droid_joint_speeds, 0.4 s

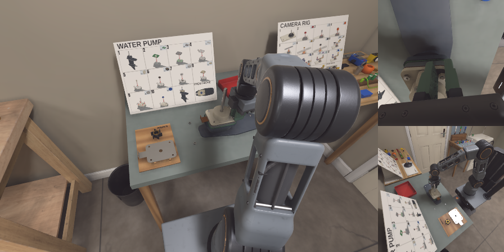R joints 23 13 108 2 59 -120, 446 -154 96, 2 3 -100, -99 -11 -3, 15. Torso joints 424. Base. Head -14 49. Camera 15 147 590, 64 -16 -75, -25 -97 0

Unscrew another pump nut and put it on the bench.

[0.00, -0.09, 0.12, 0.01, -0.04, 2.20, 0.84, 0.000, 0.000, 0.000, 0.000, 0.00, 0.00]
